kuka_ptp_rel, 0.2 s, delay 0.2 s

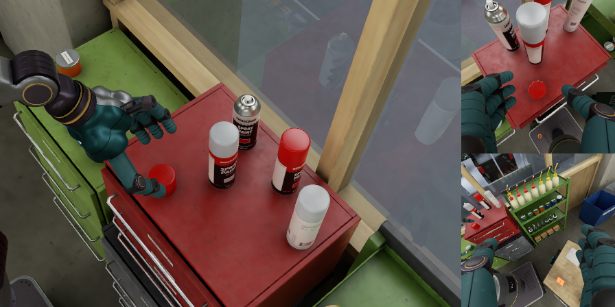R joints 0 4 3 81 30 79 32, 626 -94 370, 23 76 -60, 87 -44 -23, 202, tips 0 -119 232, 37 116 235, 0 116 235, -37 116 235. L joints 57 -50 -14 132 -9 47 74, 105 619 131, 31 45 -84, 82 -57 0, 119, tips 0 75 232, 37 -72 235, 0 -72 234, -37 -72 235. Torso joints 33. Camera 684 290 1225, -38 36 -85, 64 77 4

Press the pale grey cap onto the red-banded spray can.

L: PTP_REL {A1 -0.12, A2 0.28, A3 -0.76, A4 1.23, A5 -0.23, A6 -1.58, A7 -0.35}
L: GRIP(110.9)
L: SET_thumb({thumb_x 0.0, thumb_y -5.2, thumb_z 0.0})
L: SET_index({index_x 0.0, index_y 5.6, index_z 0.0})
L: SET_middle({middle_x 0.0, middle_y 6.4, middle_z 0.0})
L: SET_ring({ring_x 0.0, ring_y 5.4, ring_z 0.0})
